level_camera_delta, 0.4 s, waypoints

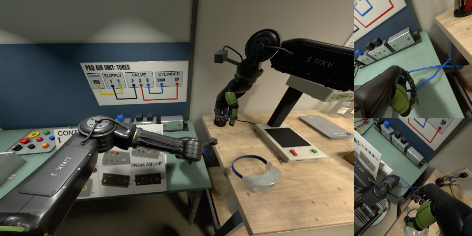R 166 251 317, 0 86 -50, -24 49 84, 45, tips 15 17 124, 21 77 125, 4 77 125, -13 77 122, -27 80 109. L 51 530 349, 13 99 -3, 38 -8 -92, 0, tips 18 -35 106, 20 -50 108, 6 -45 63, -10 -43 56, -22 -42 51. Base. Head 0 37. Camera 576, 0 60 80, 100 0 0

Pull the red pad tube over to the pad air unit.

R500500500500500500500t500500500i501500500m500500500r500500500l500499500 L504528477508505504500t500493496i501508495m500500501r500500500l501500500 B500500500
